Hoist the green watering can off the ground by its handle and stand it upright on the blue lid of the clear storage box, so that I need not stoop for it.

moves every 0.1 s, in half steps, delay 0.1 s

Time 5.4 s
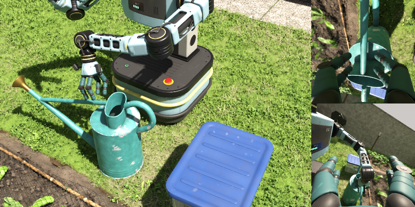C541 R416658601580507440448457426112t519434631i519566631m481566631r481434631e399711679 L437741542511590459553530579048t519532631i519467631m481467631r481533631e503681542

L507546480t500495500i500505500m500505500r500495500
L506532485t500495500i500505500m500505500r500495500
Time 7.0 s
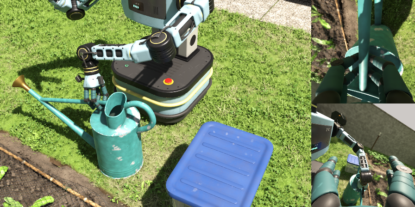C541 R416658601580507440448457426112t519434631i519566631m481566631r481434631e399711679 L438750538511590459553530579000t519508631i519492631m481492632r481508632e504683542

Lt500491496i500514493m500514493r500486493
L502490499t500484490i500525484m500525484r500474484
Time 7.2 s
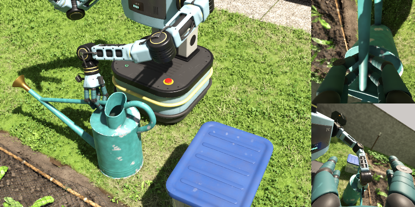C541 R416658601580507440448457426112t519434631i519566631m481566631r481434631e399711679 L438750539511590459553530579000t519507631i519494631m481494631r481507631e504683542

L504480498t500478486i500532477m500532477r500467477
R503498501 L505460497
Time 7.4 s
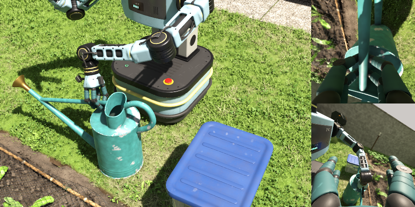C541 R416658601580507440448457426112t519434631i519566631m481566631r481434631e399711679 L438750538511590459553530579000t519506630i519496630m481496630r481506631e504683542

L507436496
L510404497
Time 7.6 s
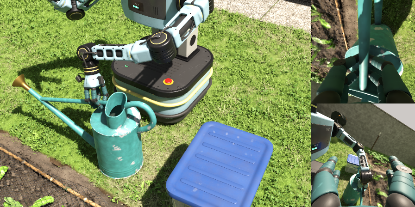C541 R416658601580507440448457426112t519434631i519566631m481566631r481434631e398711679 L439747538511590459553530579000t519506630i519496630m481496630r481506631e505682541

L512366500
L516346496t500480488e513434477
